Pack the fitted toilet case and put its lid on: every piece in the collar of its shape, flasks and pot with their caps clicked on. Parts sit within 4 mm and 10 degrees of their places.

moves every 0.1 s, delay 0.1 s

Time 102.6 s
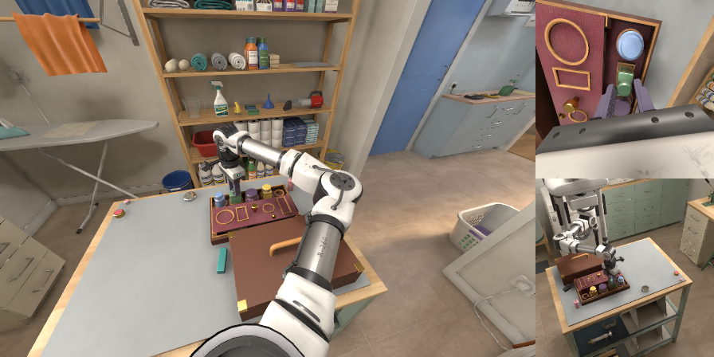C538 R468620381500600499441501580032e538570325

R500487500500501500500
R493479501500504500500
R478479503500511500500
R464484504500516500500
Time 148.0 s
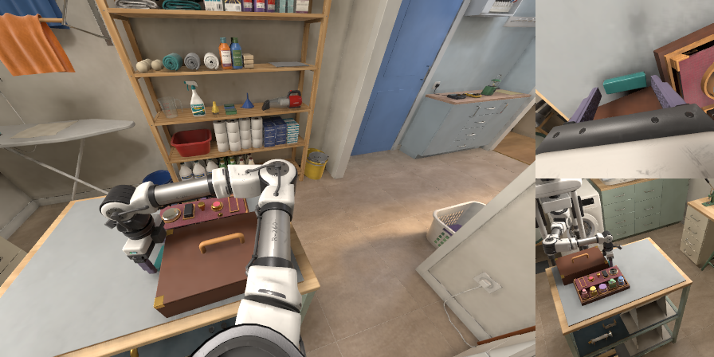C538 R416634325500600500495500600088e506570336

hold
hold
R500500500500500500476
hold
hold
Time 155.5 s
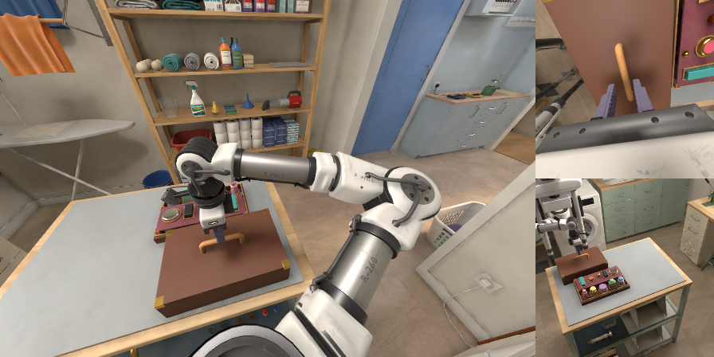C538 R468602322500600500473500596030e557556308

R498521501
R499519500
R500518500
R500516500
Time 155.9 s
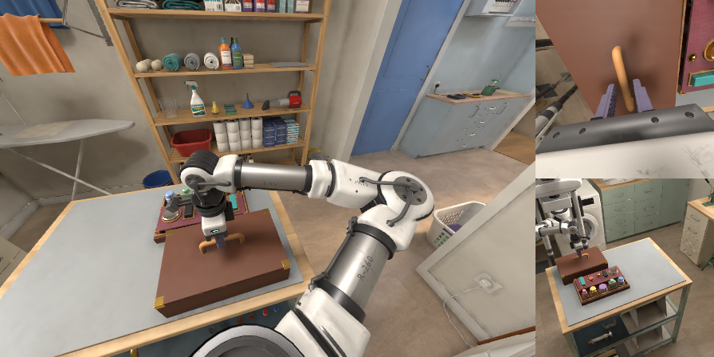C538 R468611322500600500473500596030e557559309

R500510500
R500504500
hold
R500500500500500500470
hold
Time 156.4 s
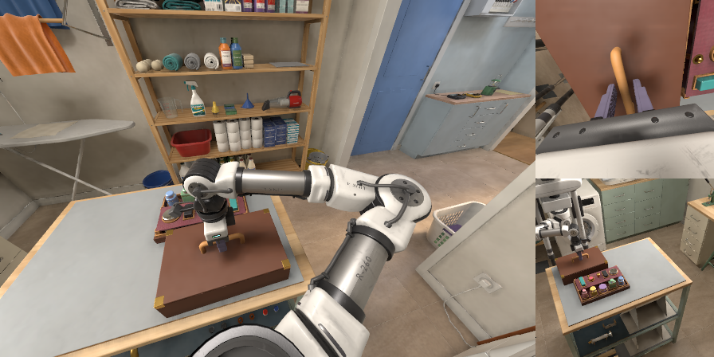C538 R468614323500600500473500596030e557561309

hold
hold
hold
hold
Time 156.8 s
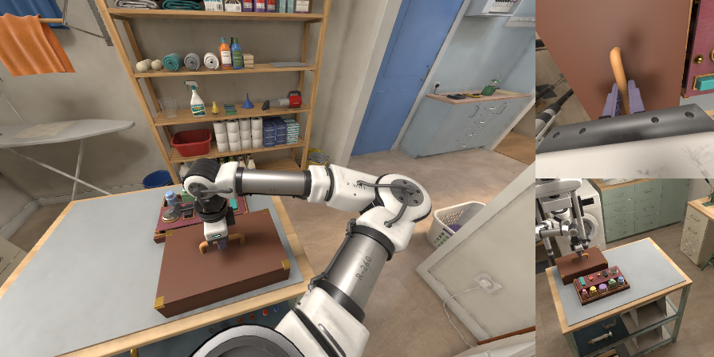C538 R468614323500600500473500596014e557561309

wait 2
R500489500
R499475501
R498459503
R496448506
R492445515500501500500
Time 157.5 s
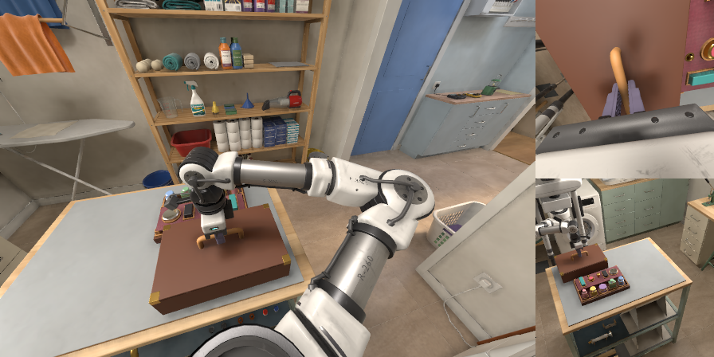C538 R468606323500600500473501596014e556557309

R486449524
R479465536
R473481545
R470493550
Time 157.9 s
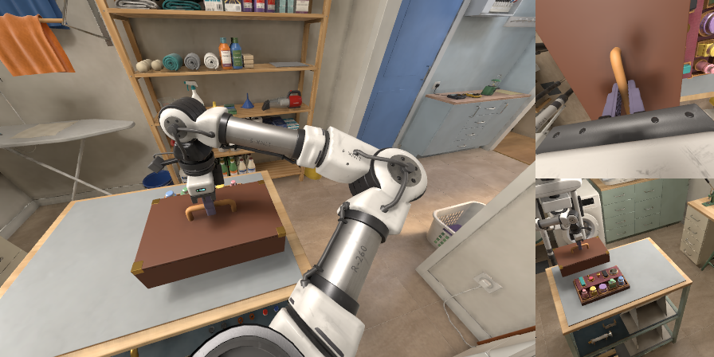C538 R462586332500600499474501596014e548548312

R469497551501501501500
R470499552
R470501552
R470503550
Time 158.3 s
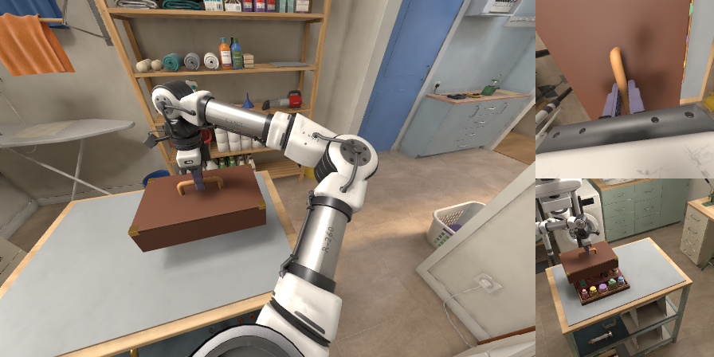C538 R451584352500600499474501597014e533547322

R472506546501501500500
R479508535
R487510524
R494506512
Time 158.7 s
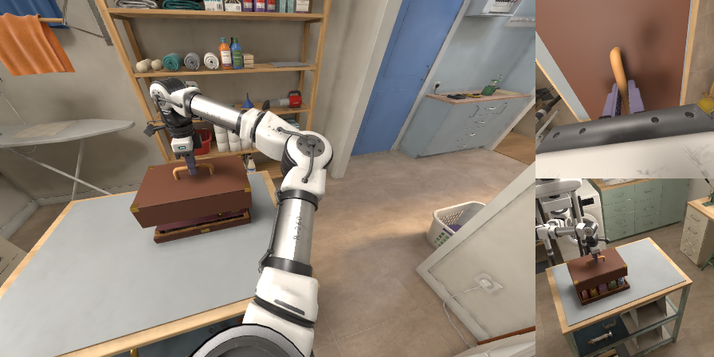C538 R440587370500600499475501597014e517549328

hold
hold
hold
R500511499
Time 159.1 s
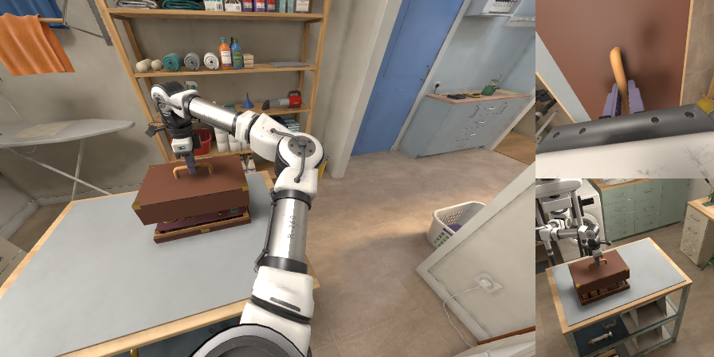C538 R438589374500600500475500597014e515550330

R499524499
R500533499
R500532500
R500525499
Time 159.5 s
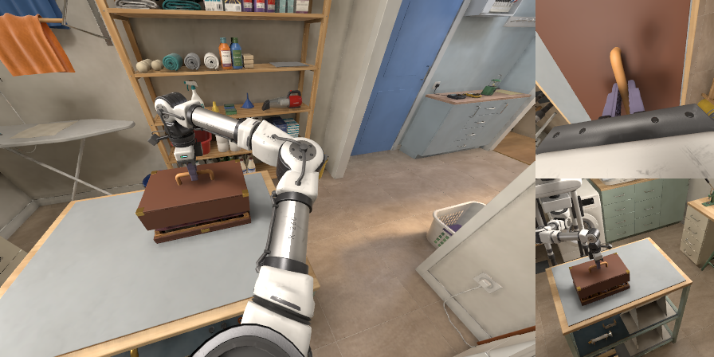C538 R438597374500600500475500597014e516554330

R500516499
R500510499
R500508500
R500505500
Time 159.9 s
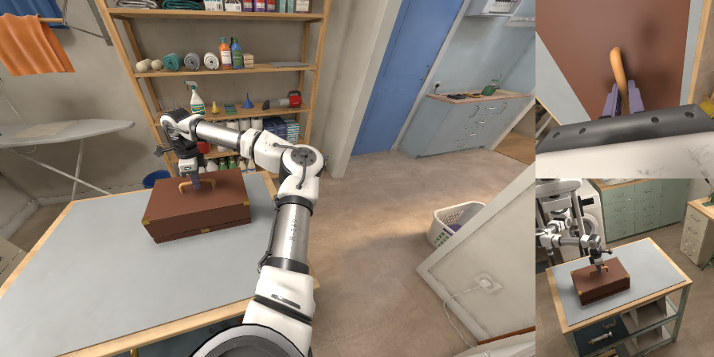C538 R438606373500600500475500597014e518558331

R500501500
hold
hold
R500499500
hold
hold
hold
R500498500
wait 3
R500500500500500500515
hold
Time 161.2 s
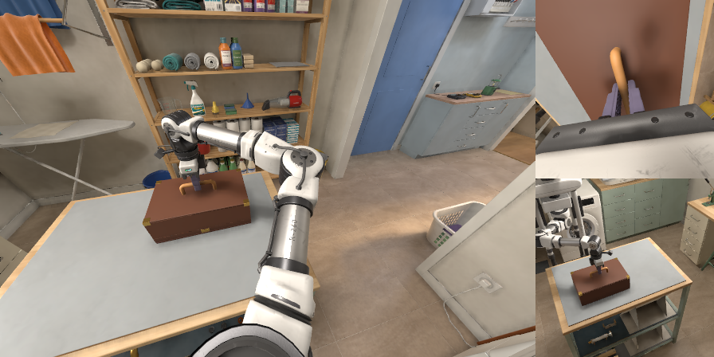C538 R438607373500600500475500597014e518558331

hold
hold
hold
hold
R500498500500500500504
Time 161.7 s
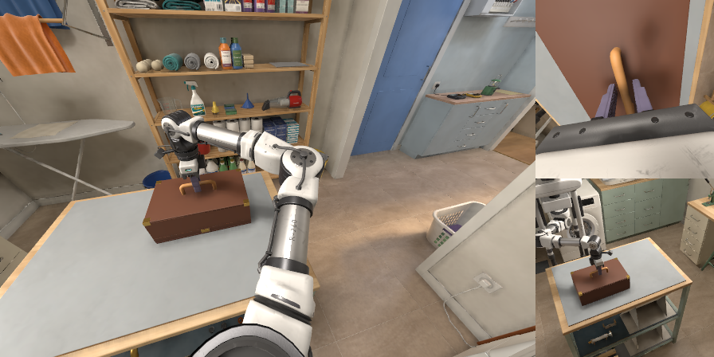C538 R438607374500600500475500597029e517558332

R500491500
R500481499500500500516
R501469498
R502460496500500500517
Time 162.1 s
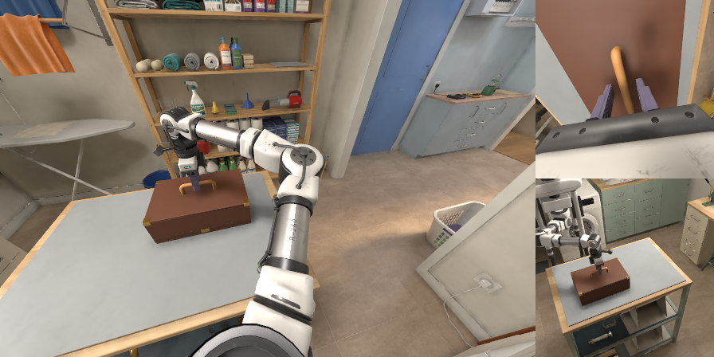C538 R438603373500600500475500597047e517557331

R506458489
R509461480500500500507
R513469472
R515477469
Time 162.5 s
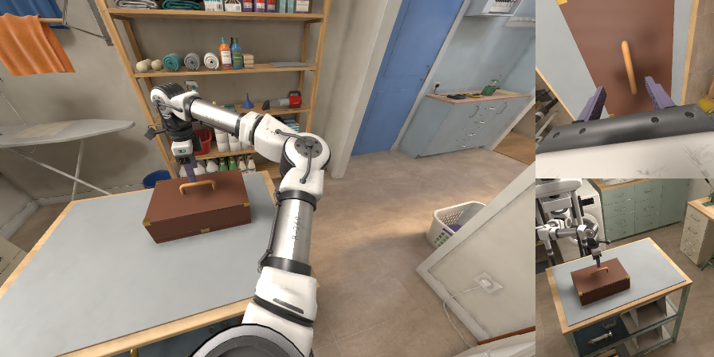C538 R440587369500600500475500597070e518549328

R513487473
R509493480
R504498490
hold
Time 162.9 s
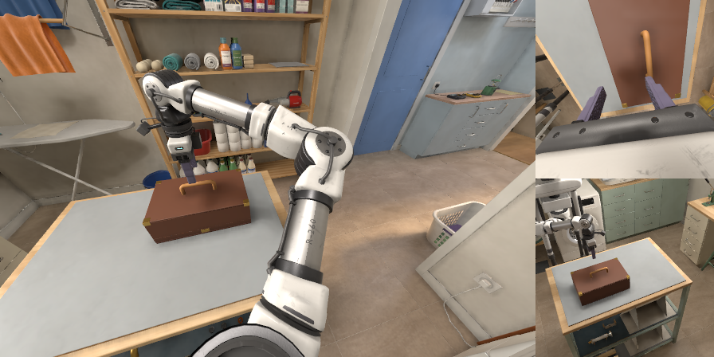C538 R445580358500600501475499597070e525545324

hold
hold
hold
hold
